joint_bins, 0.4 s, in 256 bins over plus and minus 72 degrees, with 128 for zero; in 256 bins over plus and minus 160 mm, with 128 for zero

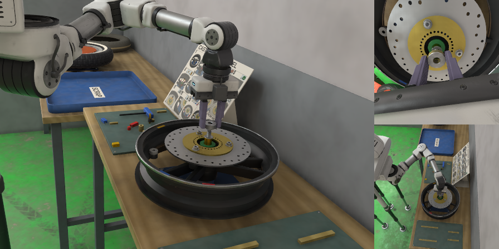R joints -54 106 86 118 74 86 -149, 660 -48 179, 0 0 -100, 100 -9 0, 33. Torso joints 645. Base. Camera 249 -801 541, 38 83 -40, 92 -38 8

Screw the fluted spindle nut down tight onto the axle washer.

128 127 131 129 131 126 127 0 128 128 128 128
